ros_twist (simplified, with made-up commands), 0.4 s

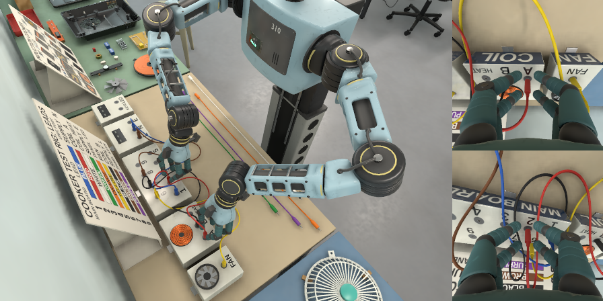R 489 57 89, 30 8 -95, -26 97 0, 18, tips 18 -17 131, 19 17 131, -19 17 131, -19 -17 131. L 484 283 89, 32 1 -95, -2 100 0, 17, tips 18 17 131, 19 -16 131, -19 -17 131, -19 17 132. Base. Camera 663 572 912, -36 -48 -80, -83 55 4

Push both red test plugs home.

right_twist: {linear: {x: 0.000, y: 0.000, z: 0.000}, angular: {x: 0.00, y: 0.00, z: 0.00}}
right_gripper: {position: 0.007}
right_thumb: {thumb_x: 0.000, thumb_y: 0.013, thumb_z: -0.001}
right_index: {index_x: 0.000, index_y: -0.014, index_z: -0.001}
right_middle: {middle_x: 0.000, middle_y: -0.014, middle_z: 0.000}
right_ring: {ring_x: 0.000, ring_y: 0.012, ring_z: -0.001}
left_twist: {linear: {x: 0.001, y: 0.000, z: 0.000}, angular: {x: 0.00, y: 0.00, z: 0.00}}
left_gripper: {position: 0.008}
left_thumb: {thumb_x: 0.000, thumb_y: -0.016, thumb_z: 0.000}
left_index: {index_x: 0.000, index_y: 0.010, index_z: 0.000}
left_middle: {middle_x: 0.000, middle_y: 0.011, middle_z: 0.000}
left_ring: {ring_x: 0.000, ring_y: -0.015, ring_z: 0.000}
cmd_vel: {linear: {x: 0.000, y: 0.000}, angular: {z: 0.000}}
